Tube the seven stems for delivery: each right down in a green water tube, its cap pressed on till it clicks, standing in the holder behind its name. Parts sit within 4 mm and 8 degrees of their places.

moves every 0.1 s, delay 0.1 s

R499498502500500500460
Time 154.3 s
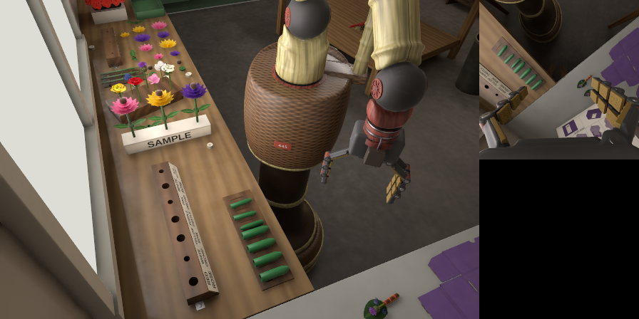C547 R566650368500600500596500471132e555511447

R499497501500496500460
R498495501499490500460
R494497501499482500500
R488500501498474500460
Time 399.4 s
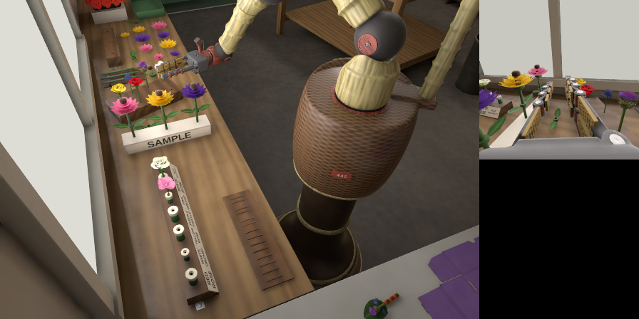C547 R425679533419499441441500581028e526596528

R468535525500504500500
R469534519501504500500
R474530509
R480524502501503500500
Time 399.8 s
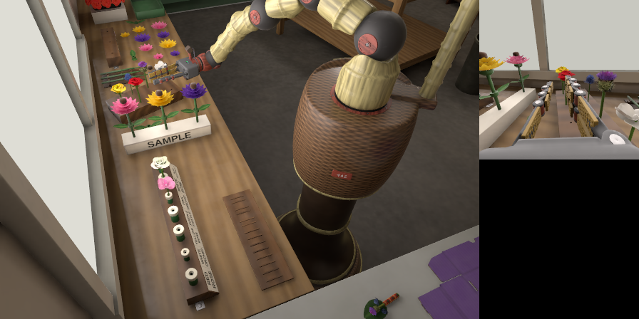C547 R411695546418500443443500582028e522619531

R486517497e498533491
R490511495
R495505495
R497499498500501500500
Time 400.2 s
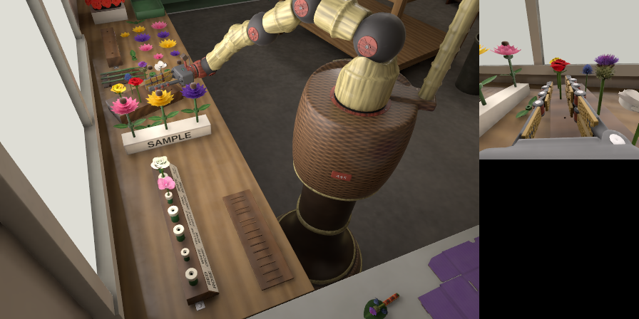C547 R406702545417500445445500583028e521632529

hold
hold
hold
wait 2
R501498497
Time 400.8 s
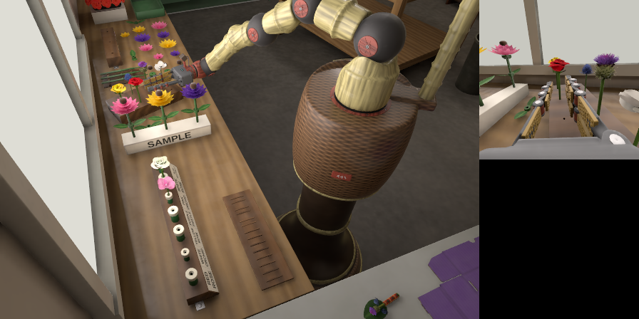C547 R405702545416500445445500584028e520633528

R501498496
hold
hold
hold
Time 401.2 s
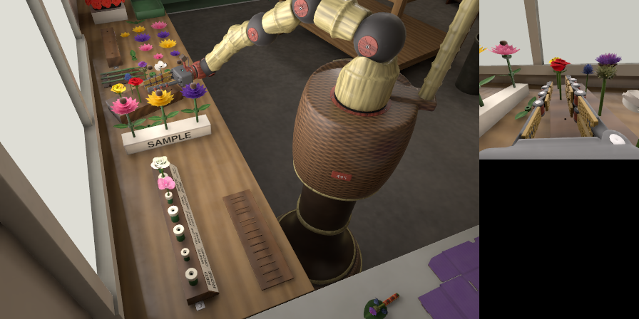C547 R405702545416500445445500584028e520632528

R495497495500500500489
R488497491
R482497487
R481498486
R483497488
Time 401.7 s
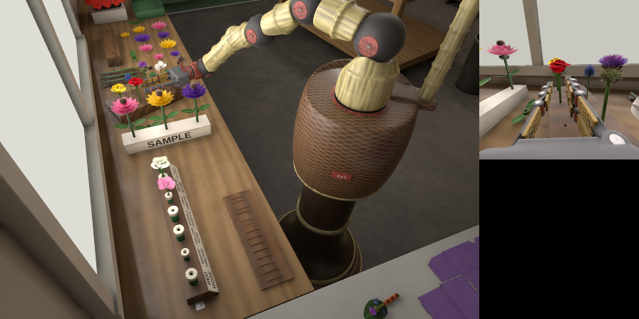C547 R401702542416500445445500584027e518634526

R488497490
hold
R499497497
hold
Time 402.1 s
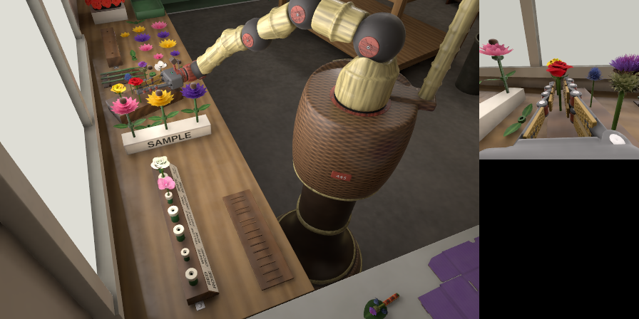C547 R395702539416500445445500584017e515635524

R501498499500500500490
hold
hold
hold
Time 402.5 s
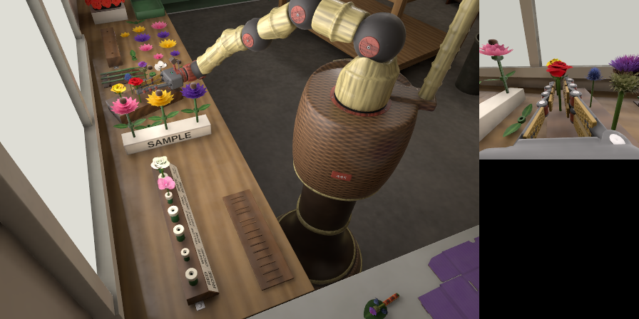C547 R395702539416500445445500584017e515635524

hold
hold
hold
hold
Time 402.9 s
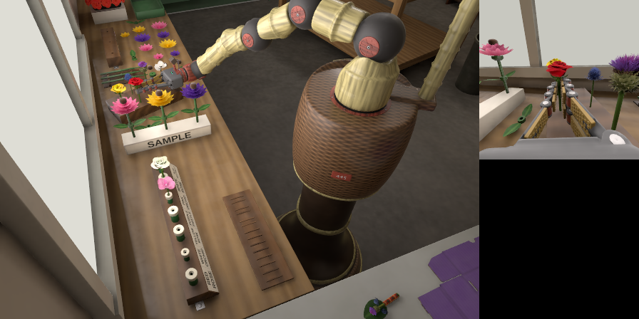C547 R395702539416500445445500584006e515635524

hold
hold
R501486498
R501475498
R501463498
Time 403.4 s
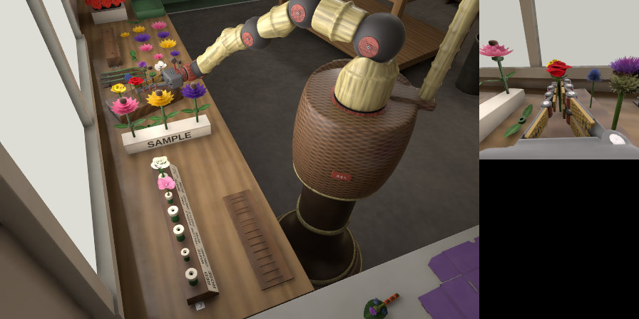C547 R395700539416500446446500584005e515634524

R502461497
R503451493500499500500
R505443485500497500500
R509439474501496500500
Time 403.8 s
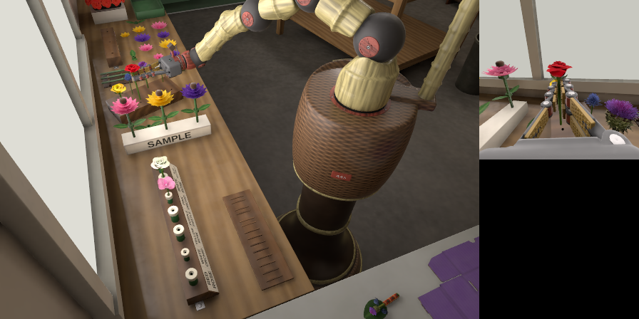C547 R395686538416500446446500584005e515617524

R513441463501495500500
R517446453500495500500
R519452447500495500500
R521459443500495500500
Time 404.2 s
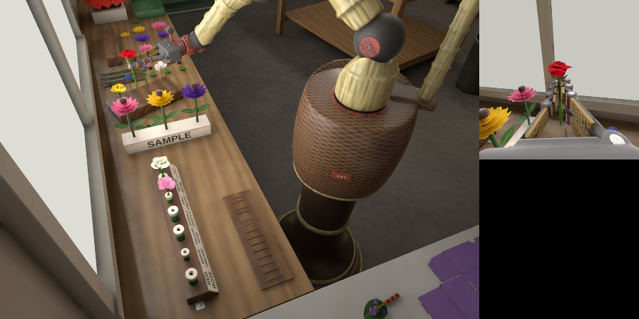C547 R401661523419500442442500581005e517591518

R522464440500494500500
R523469438499494500500
R524473436499495500500
R524477435500495500500
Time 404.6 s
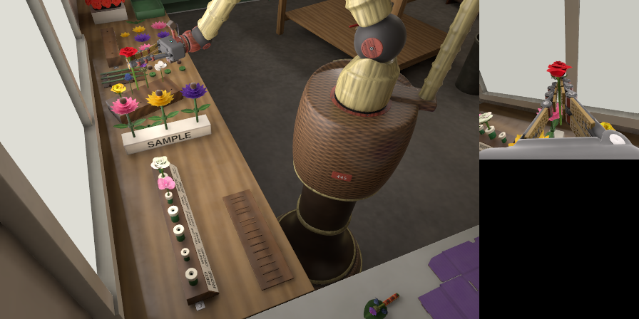C547 R408649503422501438438500578005e521571507

R525479434500495501500
R525482434500495501500
R526485433500495500500
R525487433500495500500
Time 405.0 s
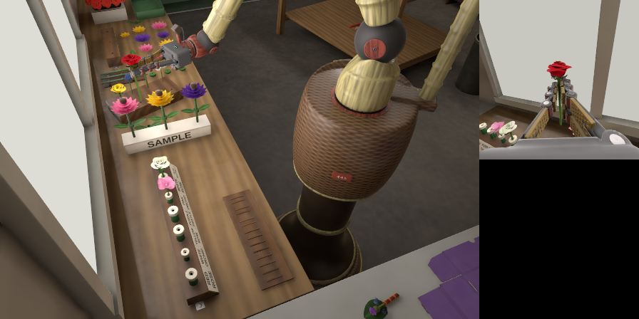C547 R419641474425500434434500575005e526557494

R526490433500495500500
R526493434500495500500
R526495434500495500500
R527497434499496501500
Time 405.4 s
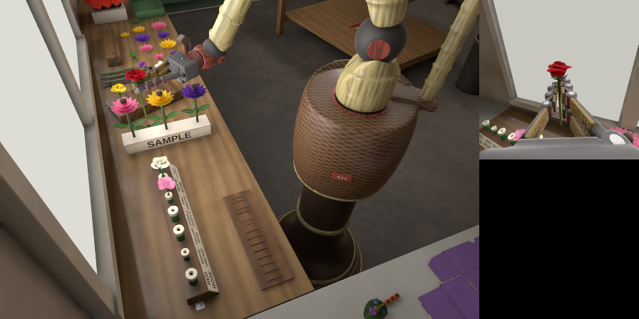C547 R429637448429501430430500571005e531549481

R527499434499496501500
R527502435500496500500
R527503436500495500500
R527505436500495500500e498499469
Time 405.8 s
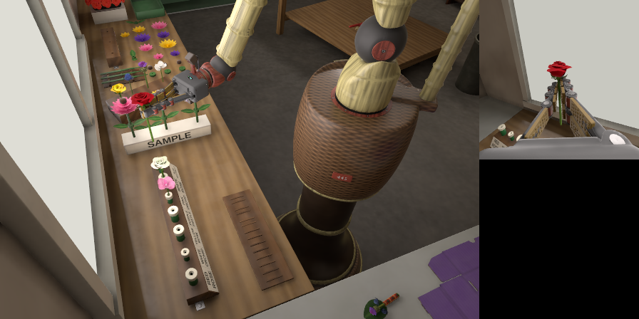C547 R440638421432501427427500568005e534545468

R527507437500496500500
R526510437500496500500
R527514437500496500500
R527516437500496500500
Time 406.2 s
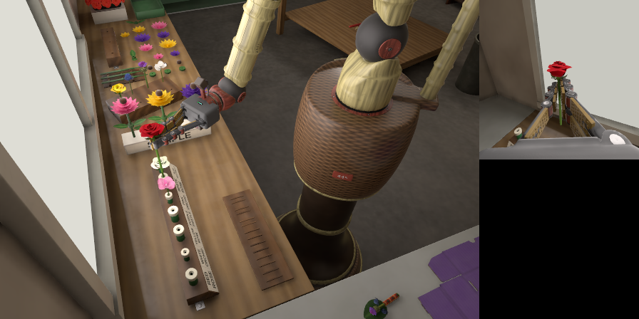C547 R448641398435501424424500565005e535545455

R526518438500496500500
R525522440499496500500
R525526441500495500500
R523530444500495500500
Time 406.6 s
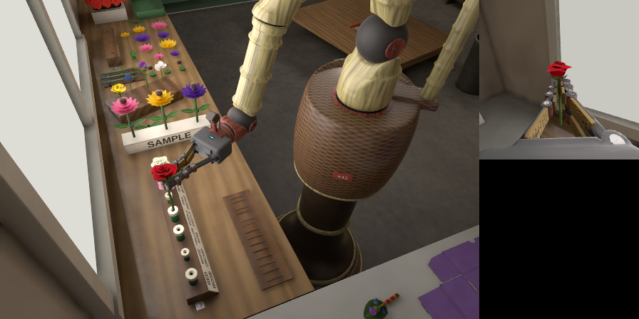C547 R460650370440500420420500560005e534551440

R521532448500496501500
R517535457500496500500
R513534467500497500500
R508530479500497500500
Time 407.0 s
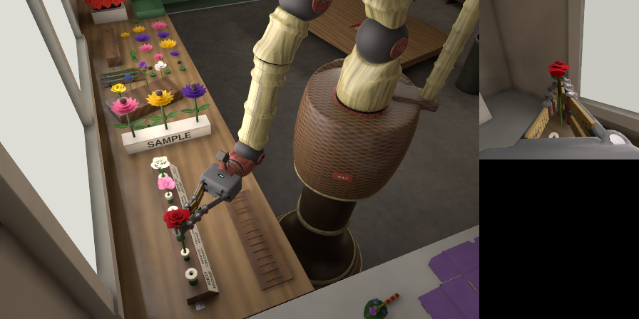C547 R467664350444500417417500556005e533563425

R506525487
R502518494500498500500
R502512496
R501505499
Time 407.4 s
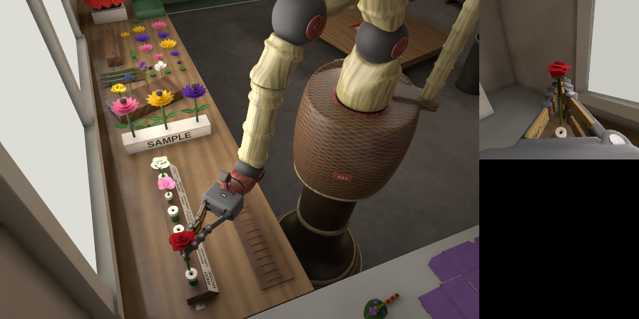C547 R468674344447500415415500553005e530573419

hold
hold
hold
hold
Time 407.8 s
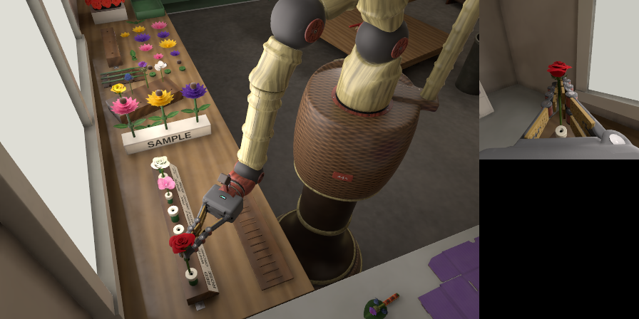C547 R469675344447500415415500553005e529574418

hold
R501499502
R501499503
hold
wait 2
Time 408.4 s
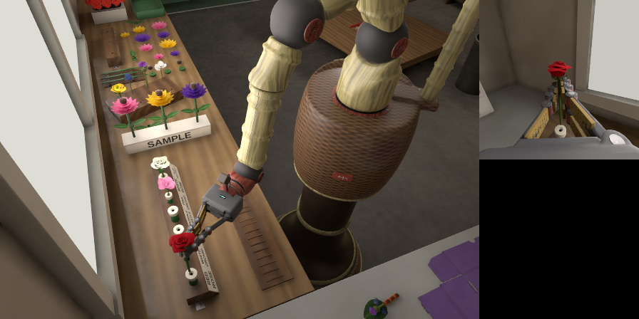C547 R468676345447500415415500553005e529575419

R503504501
R504510502
R504515502
R502515502
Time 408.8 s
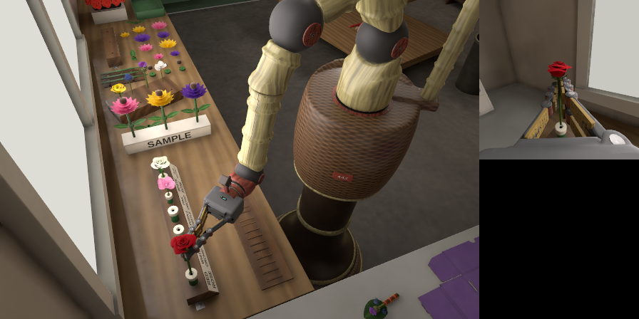C547 R469679345447500415415500553005e529576418

R501520501
R502526501
R502532501
R502533501
